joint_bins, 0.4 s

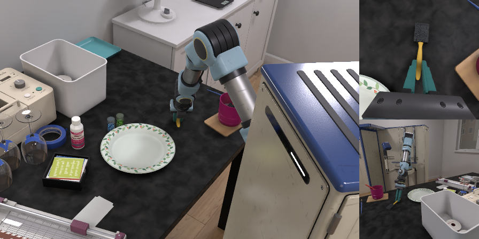R joints 56 41 -18 114 -59 3 -92, 314 -700 16, -6 -48 -88, -99 12 1, 13. Torso joints 575. Camera 640 564 1032, -20 -76 -62, -98 19 8

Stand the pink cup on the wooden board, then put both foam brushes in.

132 125 133 128 128 131 126 0 128
